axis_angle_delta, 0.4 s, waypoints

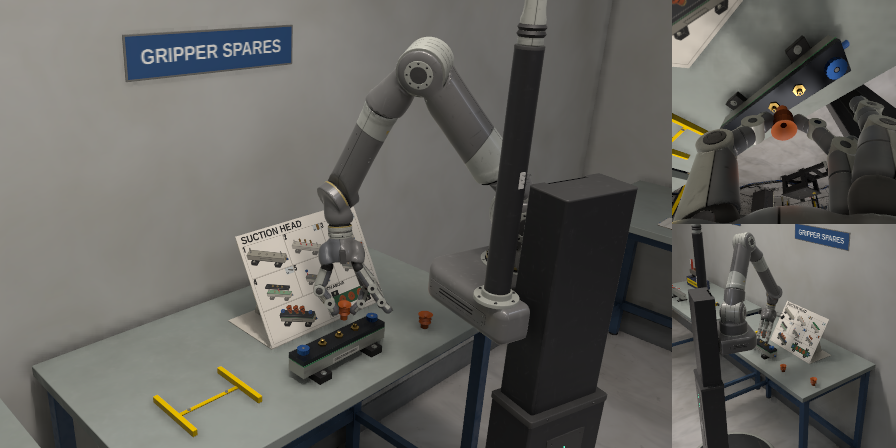R 324 280 988, -24 3 -97, -42 -90 8, 23, tips 0 -26 175, 30 95 176, 0 21 177, -30 103 173. Base. Camera -958 1033 1799, 81 -46 -37, -48 -88 3

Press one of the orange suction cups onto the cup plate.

position: -1.1 2.1 -1.1; rotation: 0.50 0.20 0.84 0.9; gripper: 0.9; thumb: 0.0 0.6 -0.2; index: 0.0 0.0 0.0; middle: 0.0 -0.9 -0.3; ring: 0.0 0.4 -0.3
